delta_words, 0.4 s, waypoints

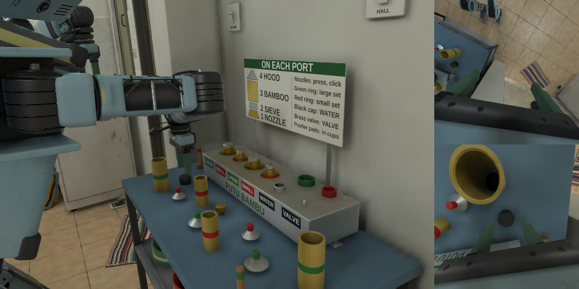R -136 407 1055, 0 100 0, -45 0 89, 56. L -450 117 1198, 0 100 1, -66 -1 75, 110. Base. Camera 463, -2 30 95, 100 7 0

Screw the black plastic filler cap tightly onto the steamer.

R down 36 tipaway 0 L right 0 tipaway 0 B500500500
